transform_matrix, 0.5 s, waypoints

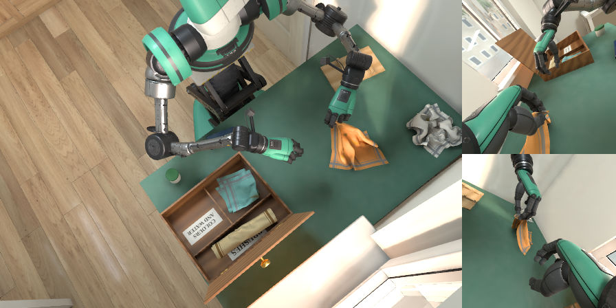R 529 -54 940, 18 20 -96, 61 74 27, 33, tips 15 23 125, 24 71 126, 6 71 125, -10 40 66, -21 39 60. L 528 134 951, 13 -21 -97, -46 85 -24, 0, tips 16 -43 122, 23 -58 124, 6 -58 124, -10 -43 56, -22 -42 51. Base. Camera 863 -357 2203, -34 11 -93, 58 80 -12
right matrix: -0.768 0.615 0.181 0.529 0.641 0.742 0.197 -0.054 -0.013 0.267 -0.964 0.940; gripper: 0.033; thumb: 0.015 0.023 0.125; index: 0.024 0.071 0.126; middle: 0.006 0.071 0.125; ring: -0.010 0.040 0.066; little: -0.021 0.039 0.060
left matrix: -0.879 -0.459 0.126 0.528 -0.476 0.854 -0.209 0.134 -0.012 -0.244 -0.970 0.951; gripper: 0.000; thumb: 0.016 -0.043 0.122; index: 0.023 -0.058 0.124; middle: 0.006 -0.058 0.124; ring: -0.010 -0.043 0.056; little: -0.022 -0.042 0.051
base: 0.000 0.000 0.000

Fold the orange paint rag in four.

right matrix: -0.767 0.615 0.180 0.529 0.641 0.742 0.197 -0.054 -0.012 0.267 -0.964 0.939; little: -0.022 0.039 0.059
left matrix: -0.879 -0.460 0.126 0.529 -0.477 0.854 -0.209 0.134 -0.012 -0.244 -0.970 0.995; thumb: 0.017 -0.049 0.120; index: 0.022 -0.054 0.123; middle: 0.006 -0.054 0.122; ring: -0.011 -0.042 0.056; little: -0.021 -0.041 0.051
